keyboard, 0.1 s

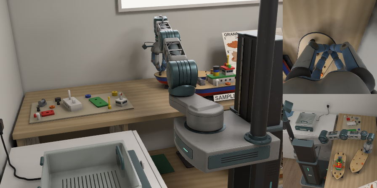R 94 456 1779, -1 100 1, 49 0 87, 8, tips 0 -13 156, 13 0 157, 0 14 157, -14 0 157. Base. Camera 557, -1 32 95, 100 4 0

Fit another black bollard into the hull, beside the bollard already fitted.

> r2 x8
